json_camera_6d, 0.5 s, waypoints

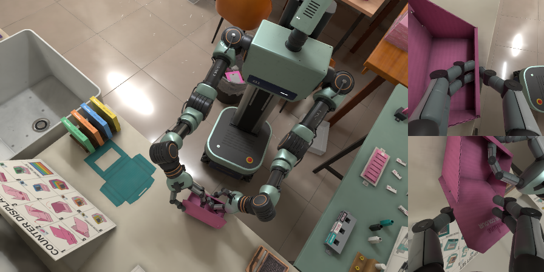R -43 248 913, 36 83 42, 93 -30 -21, 55, tips 0 -36 146, 12 36 147, -12 36 147. L 34 252 1024, -71 5 70, 47 -72 52, 1, tips 0 10 145, 12 -8 145, -12 -8 144. Base. Camera 1039, 12 -45 -89
{"right": {"position": [-0.043, 0.248, 0.913], "rotation": [0.045, -0.463, 0.885, 0.931, -0.302, -0.206], "gripper": 0.055, "thumb": [0.000, -0.036, 0.146], "index": [0.012, 0.036, 0.147], "middle": [-0.012, 0.036, 0.147]}, "left": {"position": [0.034, 0.252, 1.024], "rotation": [-0.527, -0.696, -0.488, 0.467, -0.717, 0.518], "gripper": 0.001, "thumb": [0.000, 0.010, 0.145], "index": [0.012, -0.008, 0.145], "middle": [-0.012, -0.008, 0.144]}, "base": [0.000, 0.000, 0.000]}

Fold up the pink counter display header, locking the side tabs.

{"right": {"position": [-0.032, 0.227, 0.920], "rotation": [-0.100, -0.435, 0.895, 0.921, -0.381, -0.082], "gripper": 0.055, "thumb": [0.000, -0.035, 0.145], "index": [0.012, 0.036, 0.147], "middle": [-0.012, 0.036, 0.147]}, "left": {"position": [0.034, 0.252, 1.028], "rotation": [-0.529, -0.694, -0.489, 0.469, -0.719, 0.513], "gripper": 0.000, "thumb": [0.000, -0.012, 0.132], "index": [0.012, 0.011, 0.135], "middle": [-0.012, 0.003, 0.140]}, "base": [0.000, 0.000, 0.000]}
